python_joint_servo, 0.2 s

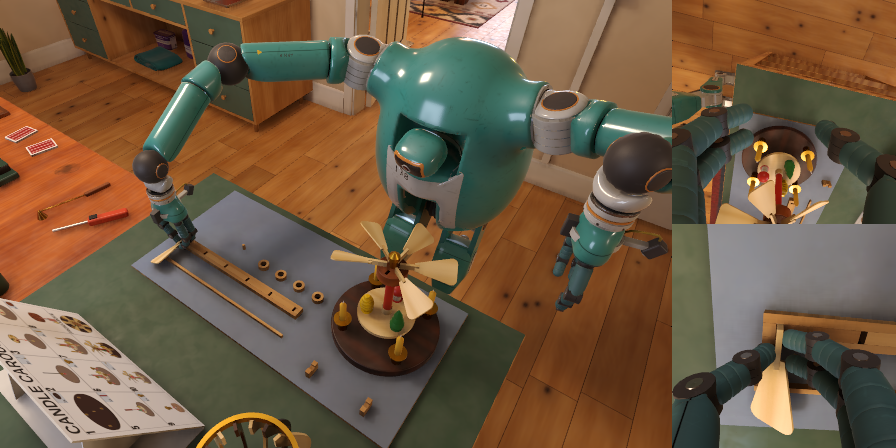R joints 93 69 -107 64 115 -65 -91, 537 -444 40, -4 2 -100, -14 99 3, 5, tips 0 -15 145, 12 6 146, -12 8 147. L joints 91 96 -56 110 -70 102 49, 392 365 306, 0 0 -100, 99 17 0, 50, tips 0 34 145, 12 -33 147, -12 -33 147. Torso joints 467. Base. Camera 946 321 850, -59 -41 -69, -58 81 0
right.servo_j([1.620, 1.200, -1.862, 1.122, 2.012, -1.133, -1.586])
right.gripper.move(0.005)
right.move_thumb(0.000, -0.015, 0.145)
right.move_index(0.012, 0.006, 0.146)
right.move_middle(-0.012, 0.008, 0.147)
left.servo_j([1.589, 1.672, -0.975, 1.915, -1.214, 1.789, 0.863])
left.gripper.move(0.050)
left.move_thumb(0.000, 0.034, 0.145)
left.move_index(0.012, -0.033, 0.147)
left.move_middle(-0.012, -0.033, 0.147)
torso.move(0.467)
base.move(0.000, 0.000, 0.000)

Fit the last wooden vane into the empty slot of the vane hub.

right.gripper.move(0.000)
right.move_thumb(0.000, -0.008, 0.143)
right.move_index(0.012, 0.002, 0.144)
right.move_middle(-0.012, 0.001, 0.144)
